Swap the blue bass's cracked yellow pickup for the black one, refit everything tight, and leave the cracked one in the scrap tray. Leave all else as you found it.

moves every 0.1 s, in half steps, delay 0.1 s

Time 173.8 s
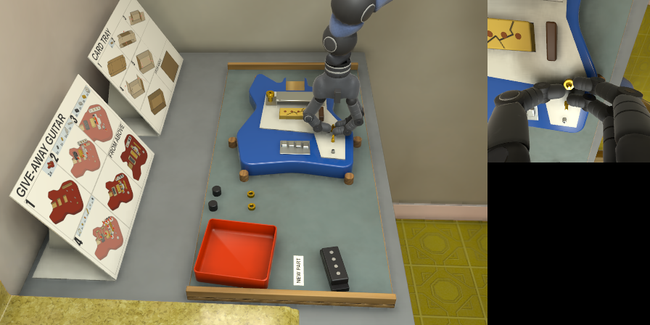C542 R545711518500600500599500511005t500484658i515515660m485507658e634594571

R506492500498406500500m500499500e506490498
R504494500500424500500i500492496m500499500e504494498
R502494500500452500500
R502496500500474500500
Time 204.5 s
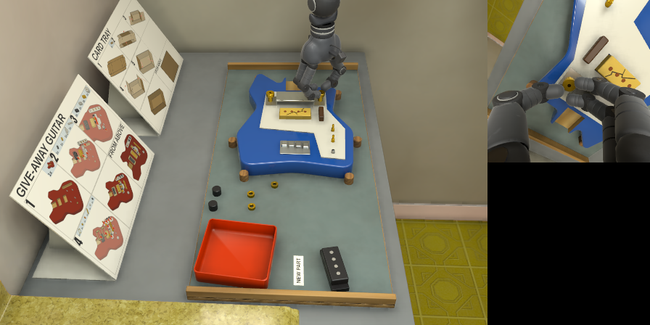C542 R540706554500600500424500435009t500481658i515518660m485506658e643594574

R496498492500412500500
R498498492500410502500m500499500
R500498492500406502500
R501498490500404500500
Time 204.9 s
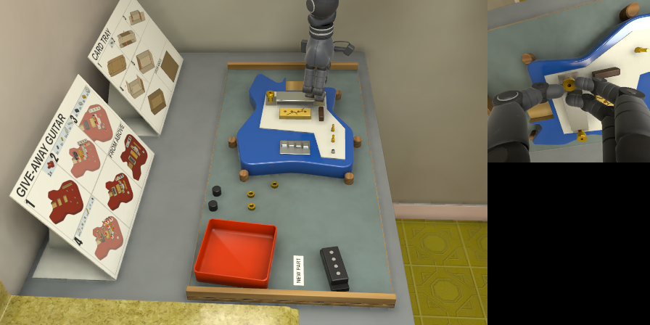C542 R539706553500600500491500400008t500481659i515518661m485505658e642592573

R503498490500402500500e494488492
R505498490500402500500e498484492
R506498492500402502500e498484492
R506498492498402500500e496484492
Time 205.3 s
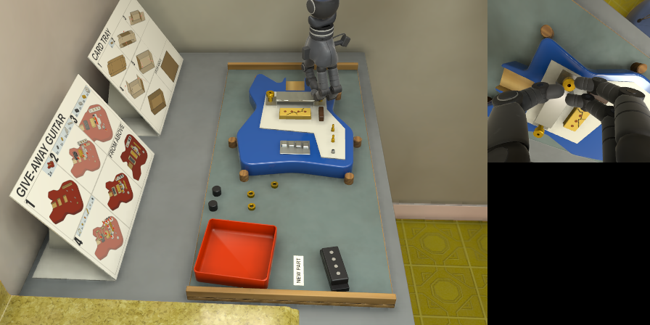C542 R539706551500600500561500421008t500481659i515518661m485505658e642587570

R508498492498402500500e498488494
R508498494500402500500e500486494
R508498496500402502500e500484492
R510498497500402502500e502484492
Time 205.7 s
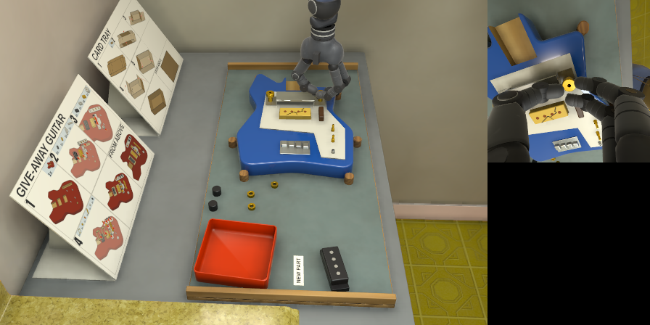C542 R540706551500600500599500483008t500481659i515518661m485505658e642583568

R510498499500402500500e500484492
R510498501500404500500e499484490
R510498501498402500500e499482490
R508498502498404500500e499484490
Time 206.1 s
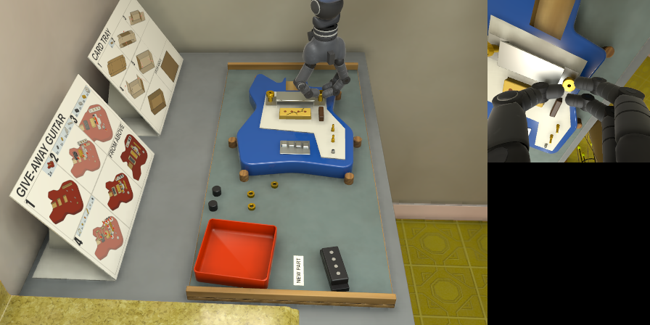C542 R542706551500600499584500554008t500481659i515518661m485505658e643578566

R506498504500406500500
R506498502500410500500t500505498i500494497e500494496
R506498502500432500500t500502499i500498499e501514510
R504498502500460500500t500499500i500501500m500501500e505530520
